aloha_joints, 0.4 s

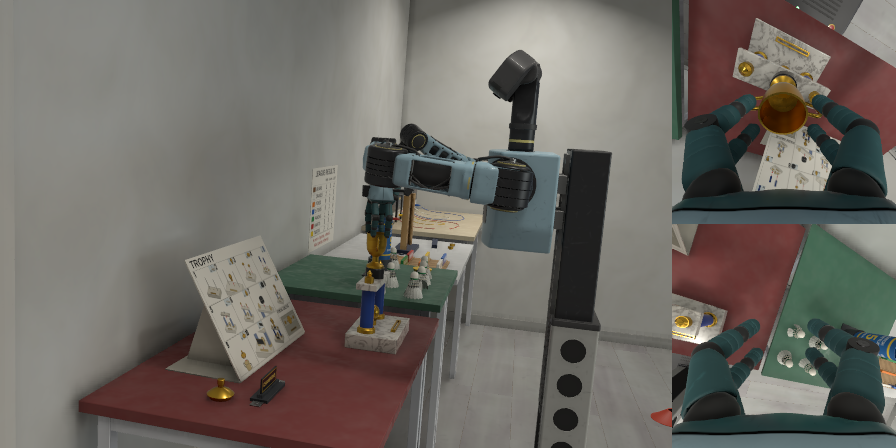R joints 49 76 -29 126 74 -99 107, 455 -346 364, 41 -11 -91, 33 -91 25, 48, tips 19 -32 131, 19 32 131, -19 33 131, -19 -33 131. L joints 94 0 -86 82 -86 95 -164, 411 -93 307, 0 0 -100, -39 92 0, 57, tips 19 36 131, 19 -37 131, -19 -36 131, -19 36 131. Torso joints 730. Base. Camera 57 1757 587, 25 -96 -14, -96 -26 6
[1.649, -0.008, -1.497, 1.433, -1.506, 1.654, -2.863, 0.51, 0.019, 0.036, 0.131, 0.019, -0.037, 0.131, -0.019, -0.036, 0.131, -0.019, 0.036, 0.131, 0.859, 1.334, -0.498, 2.193, 1.283, -1.724, 1.865, 0.43, 0.019, -0.032, 0.131, 0.019, 0.032, 0.131, -0.019, 0.033, 0.131, -0.019, -0.033, 0.131, 0.730, 0.000, 0.000, 0.000]

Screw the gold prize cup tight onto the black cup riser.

[1.676, -0.013, -1.491, 1.420, -1.479, 1.665, -2.323, 0.51, 0.019, 0.037, 0.131, 0.019, -0.037, 0.131, -0.019, -0.036, 0.131, -0.019, 0.036, 0.131, 0.860, 1.333, -0.498, 2.192, 1.283, -1.725, 1.865, 0.44, 0.019, -0.033, 0.131, 0.019, 0.032, 0.131, -0.019, 0.033, 0.131, -0.019, -0.033, 0.131, 0.730, 0.000, 0.000, 0.000]
